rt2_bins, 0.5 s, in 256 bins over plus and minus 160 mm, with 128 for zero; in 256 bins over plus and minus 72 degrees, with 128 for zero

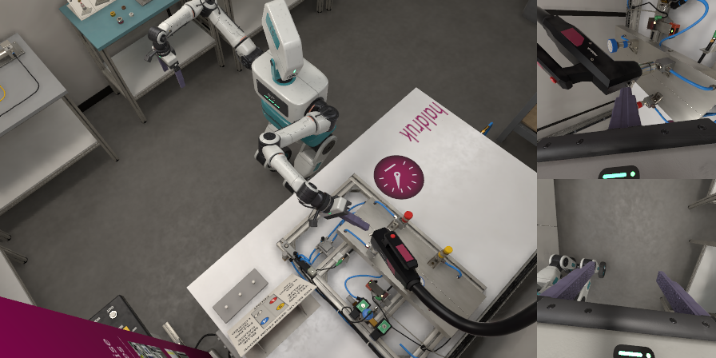R 379 -442 263, 0 0 -100, 0 -100 0, 128. L 313 687 339, -39 77 -50, 23 -45 -86, 0. Base. Camera 836 865 1740, -26 -36 -90, -74 67 -6

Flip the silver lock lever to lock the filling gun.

0 128 128 128 128 128 128 0 127 144 104 126 127 127 254 128 128 128
